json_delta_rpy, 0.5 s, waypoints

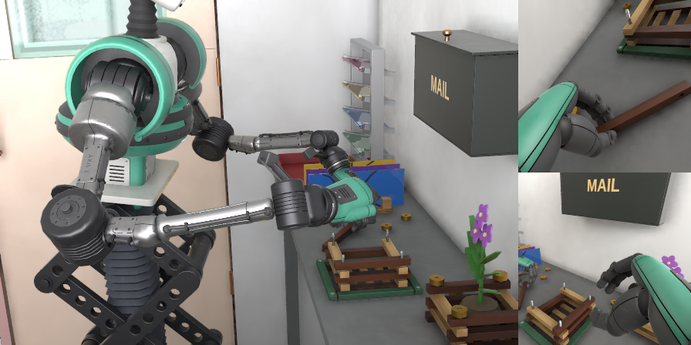R 454 -297 212, 7 70 -71, 84 34 43, 32, tips 15 23 125, 24 71 126, 6 70 125, -10 40 66, -22 39 59. L 482 135 21, -11 -16 -98, -85 52 0, 8, tips 15 -35 124, 24 -58 125, 7 -57 125, -10 -43 56, -22 -42 51. Base. Camera 402 -1432 641, -8 95 -29, 100 8 -4

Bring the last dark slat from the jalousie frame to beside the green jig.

{"right": {"position": {"x": -0.1, "y": 0.1, "z": 0.1}, "thumb": {"thumb_x": 0.1, "thumb_y": 0.1, "thumb_z": 0.0}, "index": {"index_x": 0.0, "index_y": 0.2, "index_z": 0.0}, "middle": {"middle_x": 0.0, "middle_y": -0.4, "middle_z": 0.0}, "ring": {"ring_x": 0.0, "ring_y": -0.2, "ring_z": -0.7}, "little": {"little_x": 0.2, "little_y": 0.0, "little_z": 0.0}}, "left": {"position": {"x": 0.4, "y": 0.3, "z": -3.3}, "rotation": {"roll": -2.2, "pitch": -3.3, "yaw": 0.0}, "grip": 0.00, "thumb": {"thumb_x": -0.1, "thumb_y": -4.0, "thumb_z": -1.0}, "index": {"index_x": 0.0, "index_y": 2.0, "index_z": -1.0}, "middle": {"middle_x": 0.0, "middle_y": 2.0, "middle_z": -0.9}, "ring": {"ring_x": -0.1, "ring_y": -0.2, "ring_z": -0.3}, "little": {"little_x": 0.5, "little_y": 0.4, "little_z": 0.4}}, "base": {"forward": -0.1, "left": -0.1, "turn_left": 0.0}}
